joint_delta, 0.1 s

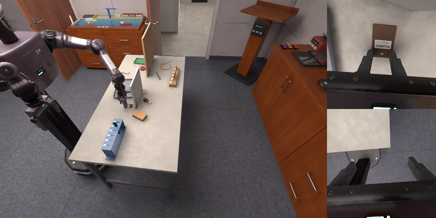R joints 3 130 9 138 -64 33 149, 326 -301 389, 0 0 -100, 0 -100 0, 110. L joints 70 25 -110 68 -57 -7 146, 502 165 17, 0 0 -100, 21 -98 0, 34. Torso joints 859. Base. Camera 988 -718 1006, -11 66 -75, 99 13 -4

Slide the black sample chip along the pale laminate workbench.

R501500500501500500500500 L510531509565483478524466 B500500500
